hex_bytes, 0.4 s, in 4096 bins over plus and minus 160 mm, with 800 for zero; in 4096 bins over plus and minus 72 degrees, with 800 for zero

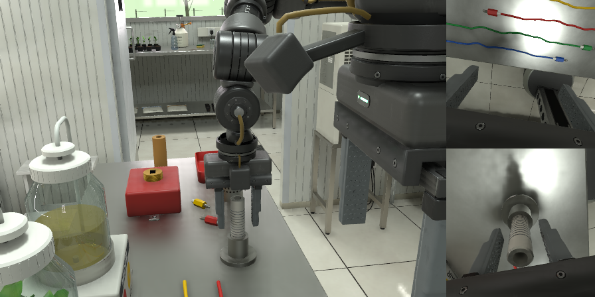R 19 364 664, 1 100 0, 100 -1 9, 50. L 108 163 251, 0 100 0, -7 0 100, 110. Base. Camera 1323, -1 33 94, 100 2 0

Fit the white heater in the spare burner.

80280389C8037F7800D00800800800800800800000800800800
